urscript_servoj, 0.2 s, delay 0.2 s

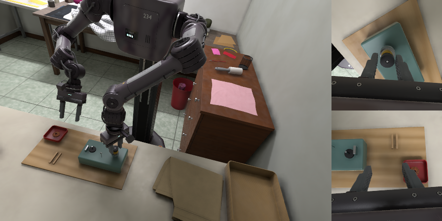R joints 4 47 -25 122 -52 -57 -92, 454 -180 169, 53 10 -84, 18 -98 0, 60. L joints 96 10 -131 84 -51 10 -132, 490 67 120, 0 0 -100, 90 -44 0, 34. Torso joints 860. Camera 937 316 840, -73 -11 -67, -30 94 17
servoj([0.0673, 0.8192, -0.4445, 2.1345, -0.9088, -0.9885, -1.5999]) # right
rq_move(116) # right
servoj([1.6749, 0.1808, -2.2859, 1.4643, -0.8862, 0.1669, -2.2964]) # left
rq_move(175) # left
set_torso([0.860])

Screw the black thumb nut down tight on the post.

servoj([0.0674, 0.8195, -0.4441, 2.1340, -0.9085, -0.9874, -1.6001]) # right
servoj([1.5539, 0.2537, -2.0920, 1.4219, -1.0496, 0.0579, -1.5304]) # left
